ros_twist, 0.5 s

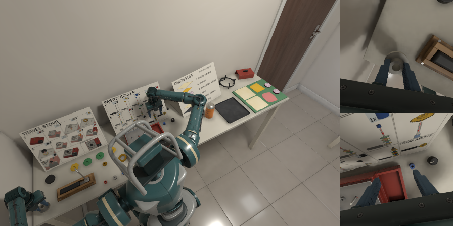R 452 -307 130, 1 0 -100, -26 -96 0, 72. L 394 530 64, 1 1 -100, 4 -100 -1, 28. Base. Camera -271 109 1101, 52 -39 -76, -65 -76 -5

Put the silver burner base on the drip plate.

right_twist: {linear: {x: 0.000, y: 0.000, z: 0.000}, angular: {x: 0.00, y: 0.00, z: 0.00}}
right_gripper: {position: 0.072}
left_twist: {linear: {x: -0.021, y: -0.132, z: 0.208}, angular: {x: 0.00, y: 0.00, z: 0.00}}
left_gripper: {position: 0.000}
cmd_vel: {linear: {x: 0.000, y: 0.000}, angular: {z: 0.000}}
